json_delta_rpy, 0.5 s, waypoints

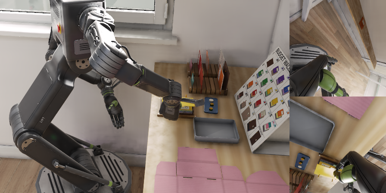R 309 -382 858, 60 76 -25, -24 -12 -96, 0, tips 15 41 124, 17 52 125, 6 45 63, -10 42 56, -22 42 51. L 175 -23 607, -40 -91 -8, -52 16 84, 96, tips 15 12 123, 21 -106 124, 4 -106 125, -13 -107 122, -28 -104 102. Base. Camera -338 -1427 1616, 37 78 -51, 91 -41 3

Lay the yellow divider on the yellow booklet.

{"right": {"position": {"x": 5.1, "y": 9.7, "z": 0.4}, "rotation": {"roll": -0.1, "pitch": 0.1, "yaw": 0.3}, "grip": 0.01, "thumb": {"thumb_x": 3.0, "thumb_y": 10.0, "thumb_z": -3.0}, "index": {"index_x": 1.2, "index_y": -9.7, "index_z": -3.8}, "middle": {"middle_x": 0.0, "middle_y": 0.0, "middle_z": -0.1}, "ring": {"ring_x": -0.1, "ring_y": 0.2, "ring_z": -0.3}, "little": {"little_x": 0.0, "little_y": 0.0, "little_z": -1.0}}, "left": {"position": {"x": 0.8, "y": 0.1, "z": -0.3}, "rotation": {"roll": 0.0, "pitch": 0.1, "yaw": 0.0}}, "base": {"forward": -0.4, "left": -0.3, "turn_left": 0.0}}
